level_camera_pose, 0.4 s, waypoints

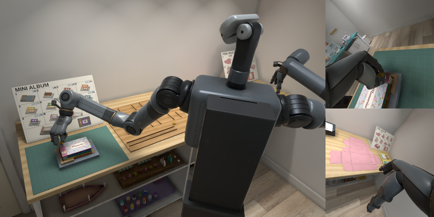R 653 509 1123, 0 100 0, 21 0 98, 96, tips 17 -13 122, 29 106 123, 6 107 125, -18 107 121. L -449 759 866, 0 100 1, 20 -1 98, 12, tips 16 -32 124, 25 -60 125, 6 -60 125, -14 -43 56. Base. Camera 847, 4 52 85, 100 -7 0
R663627531500600500521500598096t500500500i500500500m500500500r500500500 L388690467500600501520499598012t500500500i500500500m500500500r500500500 B500500500

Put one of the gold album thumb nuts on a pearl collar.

L388690467500600501520499598000t501489497i500505499m500506498
